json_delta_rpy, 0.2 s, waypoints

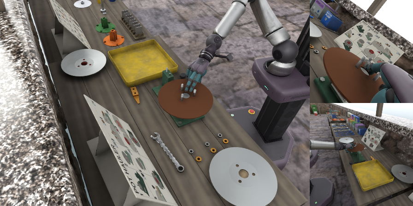R 541 71 870, 33 33 -88, 63 62 47, 91, tips 16 16 107, 23 121 117, 4 122 122, -10 41 66, -21 39 59. Base. Camera 916 858 1674, -16 -66 -73, -98 22 1

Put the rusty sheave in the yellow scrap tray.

{"arm": {"position": {"x": 12.7, "y": 11.8, "z": -0.3}, "rotation": {"roll": -1.2, "pitch": 1.1, "yaw": 0.0}, "thumb": {"thumb_x": 0.2, "thumb_y": -0.5, "thumb_z": 0.3}, "index": {"index_x": 0.1, "index_y": 0.0, "index_z": 0.2}, "middle": {"middle_x": 0.1, "middle_y": 1.2, "middle_z": -0.4}, "ring": {"ring_x": 0.0, "ring_y": 0.7, "ring_z": 0.0}, "little": {"little_x": -0.4, "little_y": 0.3, "little_z": -0.2}}, "base": {"forward": 0.1, "left": -0.1, "turn_left": 0.0}}
